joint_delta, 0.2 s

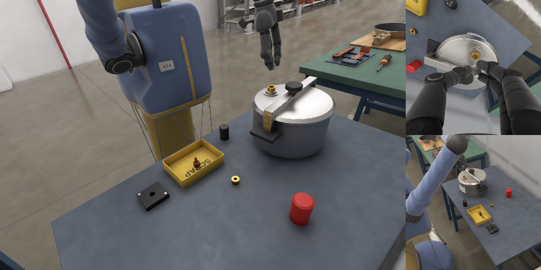R joints 140 10 -104 114 -60 31 78, 567 168 1046, 16 11 -98, -55 83 0, 9, tips 0 -14 175, 15 16 177, -15 20 177. Torso joints 465. Base. Camera 1106 -405 1322, -72 37 -59, 52 85 -10

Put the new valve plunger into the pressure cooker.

R484474482458483560467491t500518491i500483493m500486495 B500500500
